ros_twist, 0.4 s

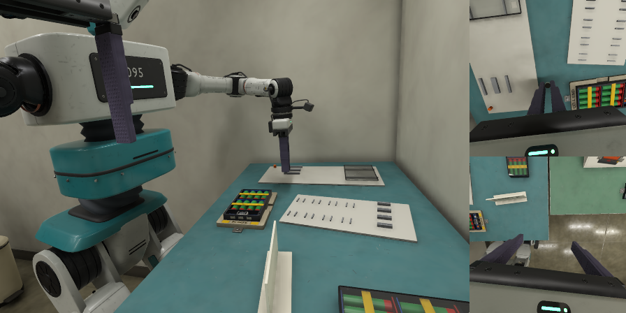R 372 -309 297, 0 0 -100, 0 -100 0, 128. L 372 368 73, 1 0 -100, 17 -99 0, 14. Base. Camera 633 -452 329, -47 85 -23, 88 46 -10

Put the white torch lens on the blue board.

right_twist: {linear: {x: 0.000, y: 0.000, z: 0.000}, angular: {x: 0.00, y: 0.00, z: 0.00}}
right_gripper: {position: 0.128}
left_twist: {linear: {x: -0.014, y: -0.283, z: 0.020}, angular: {x: 0.01, y: 0.02, z: 0.00}}
left_gripper: {position: 0.010}
cmd_vel: {linear: {x: 0.000, y: 0.000}, angular: {z: 0.000}}
